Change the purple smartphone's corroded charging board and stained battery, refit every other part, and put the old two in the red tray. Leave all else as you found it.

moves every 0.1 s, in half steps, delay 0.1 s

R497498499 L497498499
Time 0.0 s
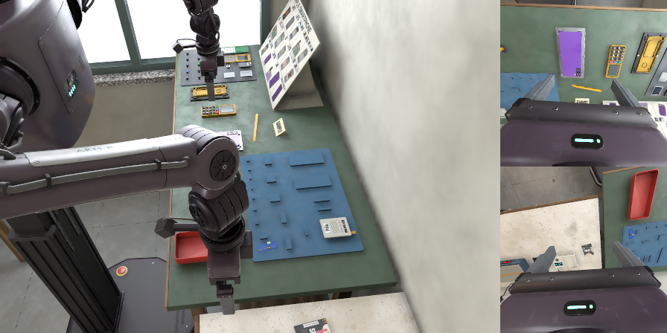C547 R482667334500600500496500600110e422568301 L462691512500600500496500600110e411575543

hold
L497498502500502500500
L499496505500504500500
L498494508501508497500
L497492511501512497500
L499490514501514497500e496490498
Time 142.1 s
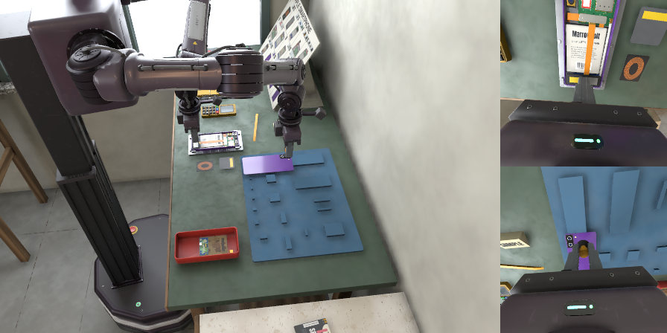C547 R520725472500600500510500401016e487615418 L444734499500600500510500401000e453629563

L498512501
L498508501
L498502501
L498488501
L498476501
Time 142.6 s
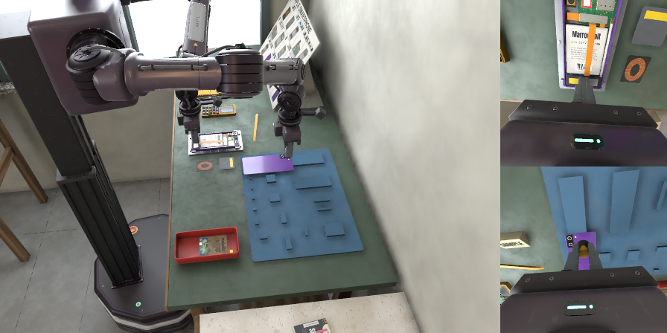C547 R520725472500600500510500401016e487615418 L445735499500600500510500401000e453630563

L497482499
L497494499
hold
L498498501
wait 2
L508492467500500500517
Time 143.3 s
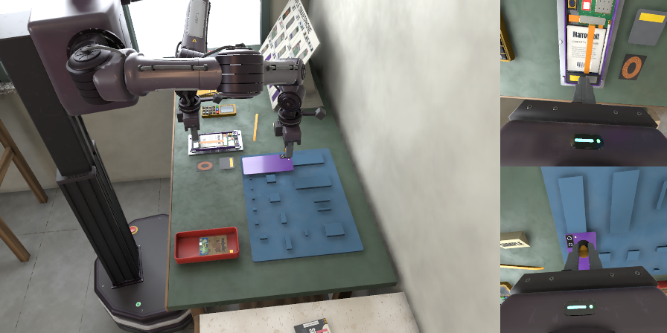C547 R520725472500600500510500401016e487615418 L445732499500600500510500401000e453628563

L519484435500500500538
L523488417
L524500411502500499540
L522516424499500498539
L516524444499500498500
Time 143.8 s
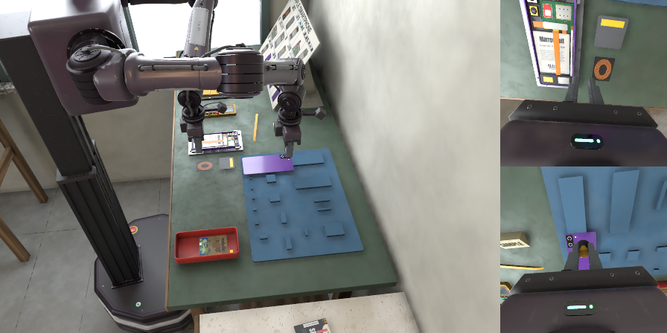C547 R521725472500600500510500401016e487615418 L450730482500600501510501401025e457630547

L507518473
hold
hold
hold
hold
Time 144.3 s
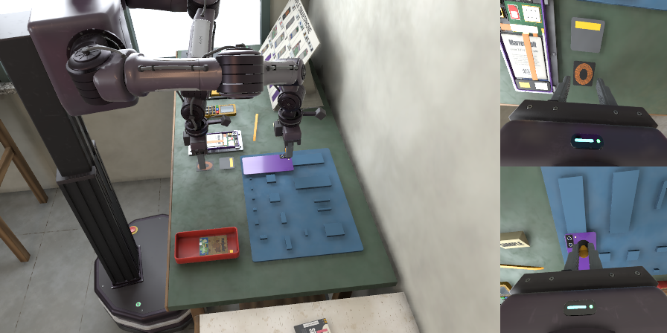C547 R520725472500600500510500401016e487615418 L452734474500600500510500401050e458633540

hold
L503516501e500502500
L507530503e499508498
L505526504
L500516500
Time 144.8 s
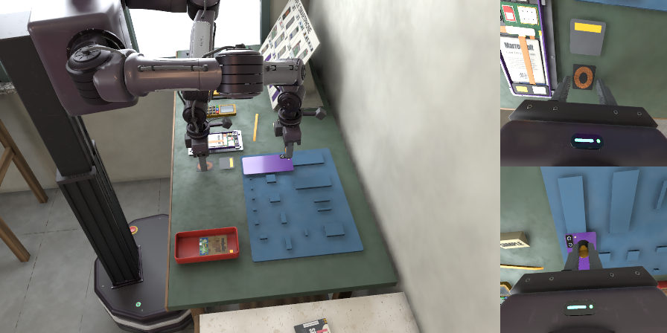C547 R520725472500600500510500401016e487615418 L453738474500600500510500401050e457634539

hold
L497500502
L497500502500500500492
hold
hold
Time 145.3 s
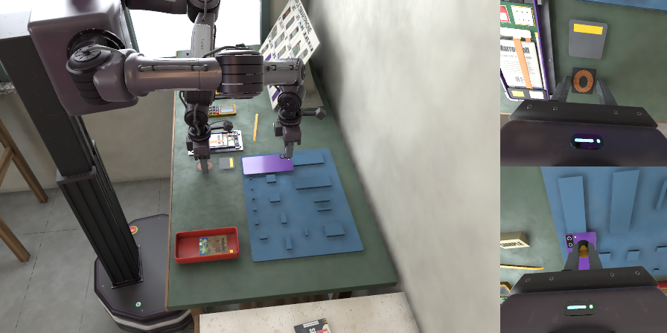C547 R521725472500600500510500401016e487615418 L454740474500600500510500401050e457635539

hold
hold
L497500502500500500497
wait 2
L499474505
L500450516
L505452539
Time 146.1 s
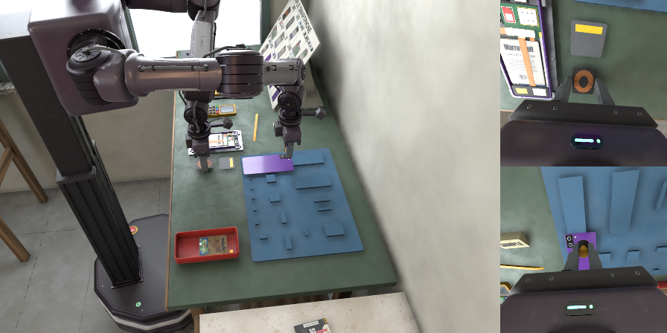C547 R521725472500600500510500401016e487615418 L454736475500600500510500401043e457634540

L507468563
L509484578
L510498583
L508512572
L507518554
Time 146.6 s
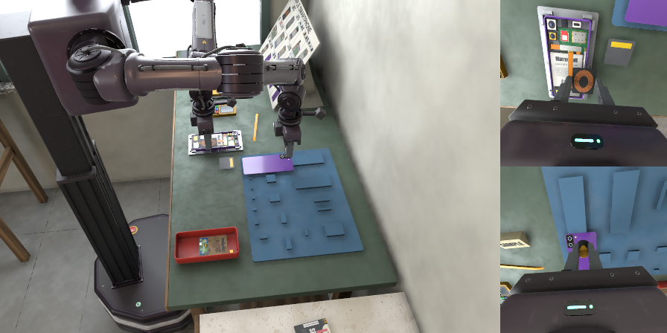C547 R521725472500600500510500401016e487615418 L457731494500600500510500401043e455627557

L501512530
L498504508
hold
hold
L500502500
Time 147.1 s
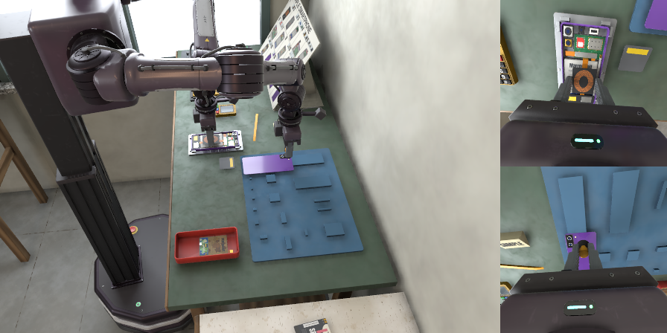C547 R520725472500600500510500401016e487615418 L458733499500600500510500401043e453627563

L501506502
L498508501
L498506501500500500507
hold
L497500499
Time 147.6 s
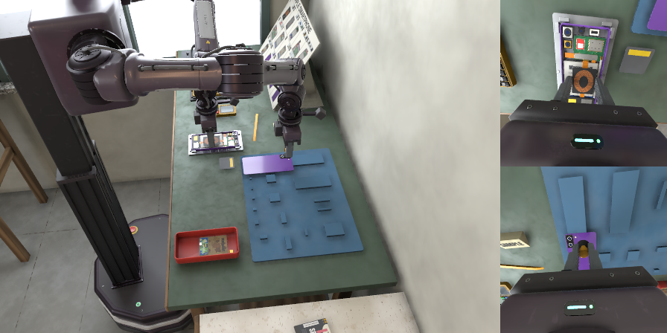C547 R521725472500600500510500401016e487615418 L458735499500600500510500401043e453628563

hold
hold
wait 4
L498496501
L498492501500500500460
L498494501500500500460
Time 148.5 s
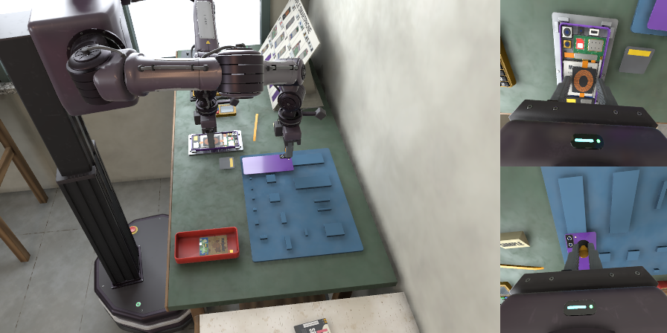C547 R520725472500600500510500401016e487615418 L458735499500600500510500401050e453628562

L498498501500500500460
hold
L498498501500500500461
hold
hold
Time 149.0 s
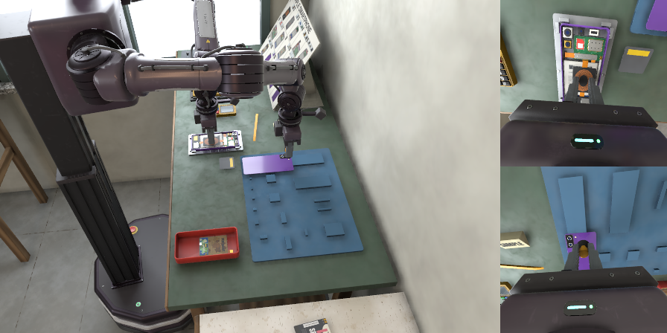C547 R521725472500600500510500401016e487615418 L458734499500600500510500401010e453628563

hold
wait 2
L496500500
L496508500
L496512500e501504495
L497508499e502498496
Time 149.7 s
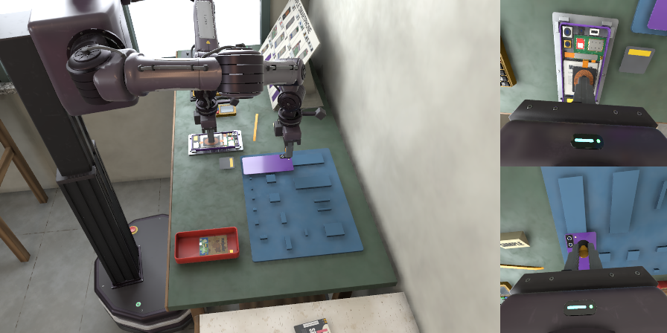C547 R520725472500600500510500401016e487615418 L458735499500600500510500401000e453629562

L497502499
L497490499
L497478499
L498480501
hold
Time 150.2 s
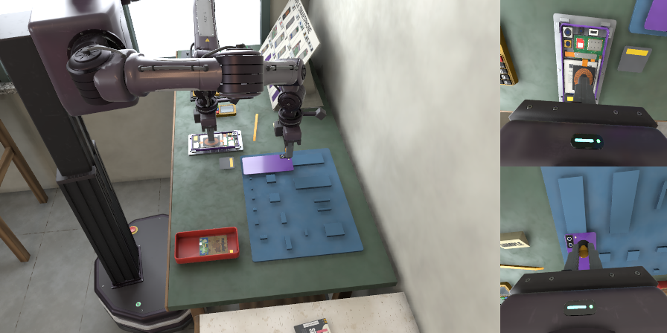C547 R521725472500600500510500401016e487615418 L458732499500600500510500401000e454627562

hold
hold
L515492470500500500520
L531484439500502500540
L538488424500502500540
L541498420500500500540
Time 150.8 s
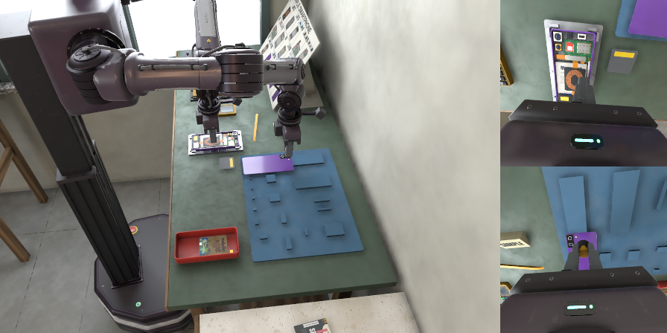C547 R520725472500600500510500401016e487615418 L461730492500600500510500400000e456626557

L535514430499500498540
L526526450499502498535
L512518477
L501504495
hold
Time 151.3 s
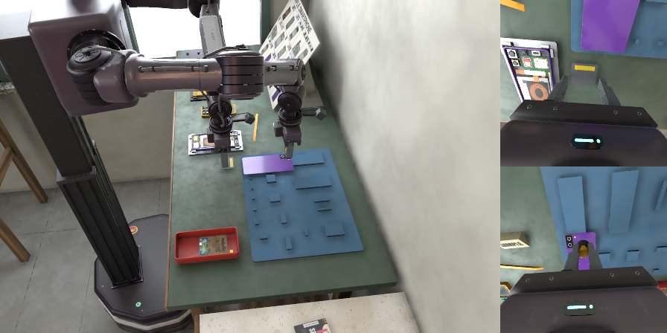C547 R521725472500600500510500401016e487615418 L470734476499600500508500400059e458630540

hold
hold
hold
L504514502
L508526502
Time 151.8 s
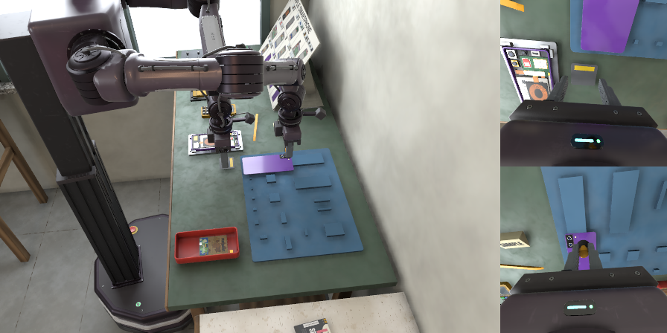C547 R521725472500600500510500401016e487615418 L470734476500600500509500400059e458630540

L504522502
L498512501
hold
hold
L498500501500500500492
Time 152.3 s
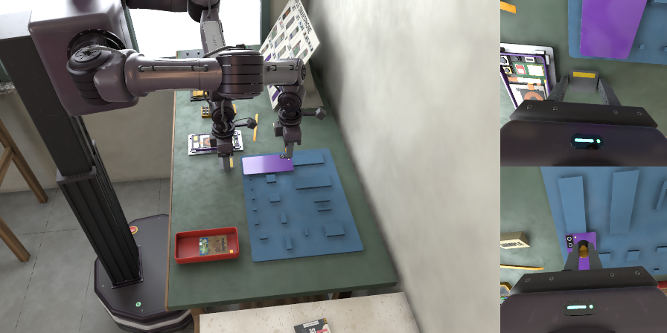C547 R521725472500600500510500401016e487615418 L471739476500600500509500400059e458633539

hold
hold
L497498502
hold
L497498502500500500497
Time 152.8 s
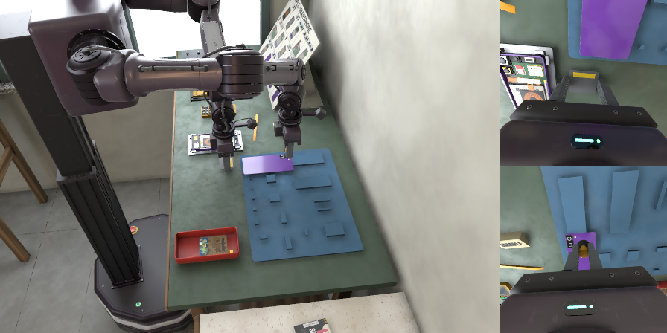C547 R521725472500600500510500401016e487615418 L471739476500600500509500400053e458633539

L498498501
L498498501
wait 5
L497498502
hold
hold
L500474507
L499452517
L500456539e500466539
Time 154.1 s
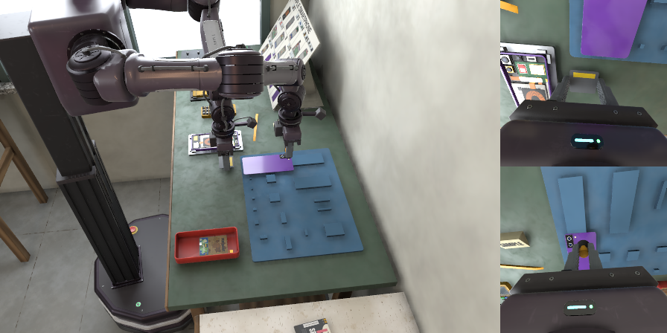C547 R521725472500600500510500401016e487615418 L471737477500600500509500400052e458632540

L504472561500498500500e495472554
L506486573e490480564
L504498577e487488561
L503512568
L503518552
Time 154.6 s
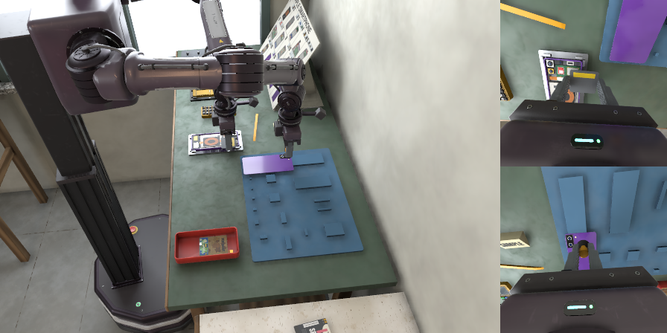C547 R521725472500600500510500401016e487615419 L473730493500600500509500400052e456625555

L500512528
hold
hold
hold
hold
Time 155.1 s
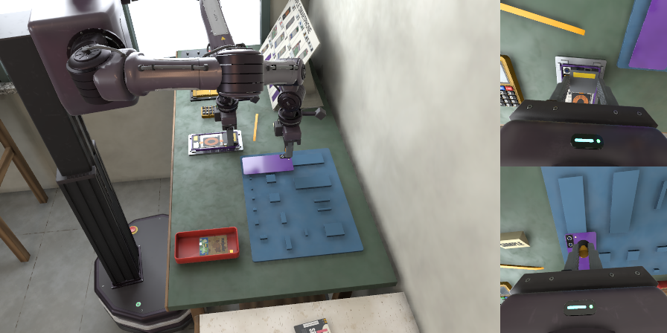C547 R520725472500600500510500401016e487615418 L474733500500600500509500400052e454625560

hold
L498502501499498498500
L500506500
L500508500
L498506501502500499507
hold
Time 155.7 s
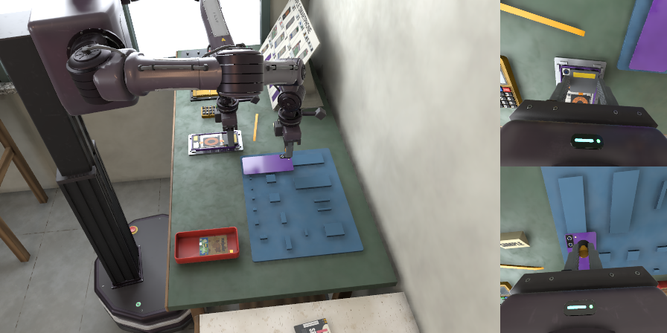C547 R520725472500600500510500401016e487615418 L474734500500600500510500401052e454626560

L498500501500500500500
hold
hold
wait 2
L497496499
L497492499500500500460
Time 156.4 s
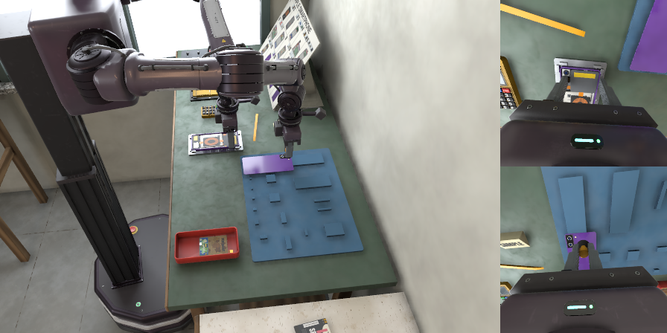C547 R521725472500600500510500401016e487615418 L474735500500600500510500401059e455627560

L498494501500500500460
L497498502500500500460
hold
hold
L498498501500500500460
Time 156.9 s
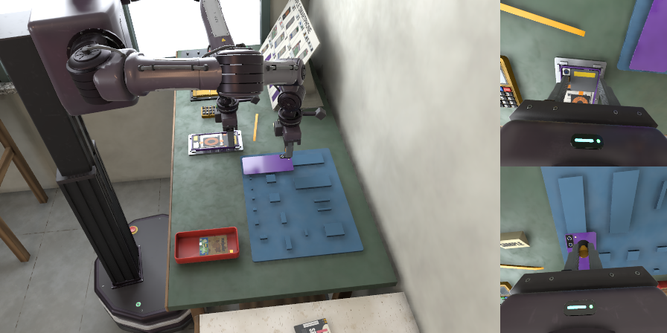C547 R521725472500600500510500401016e487615418 L474734500500600500510500401049e455626560

L498498501500500500465
hold
hold
hold
hold
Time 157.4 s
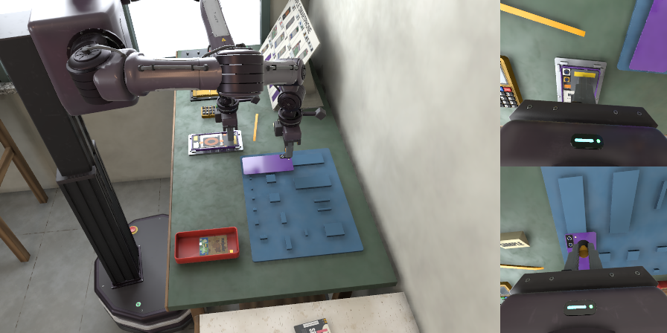C547 R521725472500600500510500401016e487615418 L474734500500600500510500401000e455626560

hold
L497500499
L496506500
L496510500
L496508500
L496502500
L496490500
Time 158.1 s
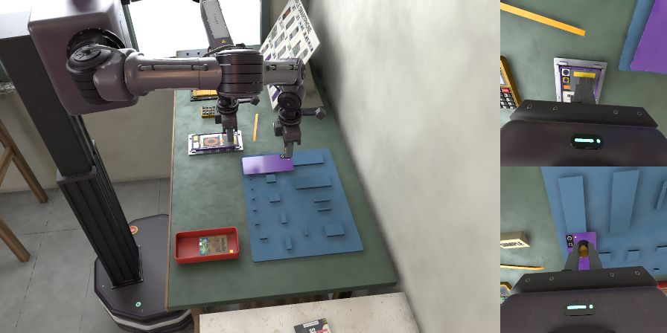C547 R520725472500600500510500401016e487615418 L474735500500600500510500401000e455627560

L496478500
L498480501
hold
hold
hold
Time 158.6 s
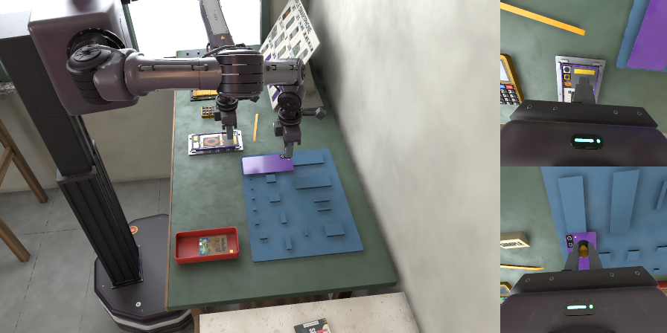C547 R520725472500600500510500401016e487615418 L474732500500600500510500401000e454625560

R465498500 L494474513497508495514
R430498500497500499500 L489452525492520491522
R418496500497502499500 L485458537486538485500
R418494500497502499500 L481474546482554478538e448464592
R421496500496502500500 L478480553480560475500
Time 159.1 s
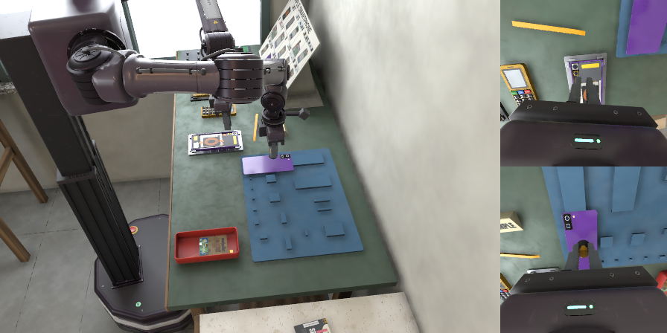C547 R507725472501600499510499400016e486615414 L472724506508599492488493401016e450619571

R427498499e500498500 L476482554478560476532
R455500499 L475482552478560476500e394504603
L474482550479562473520e373528599
L472482551479562473500e362538585
L474480555480562475519e374524559
